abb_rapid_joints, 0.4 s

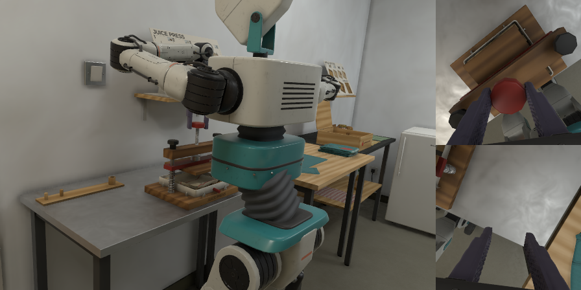R joints 96 83 -77 127 -78 104 -155, 323 -354 236, 0 1 -100, 35 -94 -1, 50. L joints 103 6 -83 99 -76 96 -111, 348 -43 258, 0 0 -100, -44 -90 0, 51. Torso joints 361. Base. Camera -505 806 450, 65 -73 -21, -74 -67 7
T_ROB_R: MoveAbsJ [95.8,83.4,-77.0,126.9,-77.7,104.2,-155.2], vmax, fine, tool0;
T_ROB_R: g_MoveTo 50.3;
T_ROB_L: MoveAbsJ [103.4,6.1,-83.0,99.2,-75.6,96.1,-111.2], vmax, fine, tool0;
T_ROB_L: g_MoveTo 51.0;
Set_torso [361.2];
Set_base [0.0,0.0,0.0];

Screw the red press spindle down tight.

T_ROB_L: MoveAbsJ [101.4,5.4,-81.0,98.8,-77.3,98.6,-139.6], vmax, fine, tool0;
T_ROB_L: g_MoveTo 64.9;
Set_base [0.0,0.1,0.0];
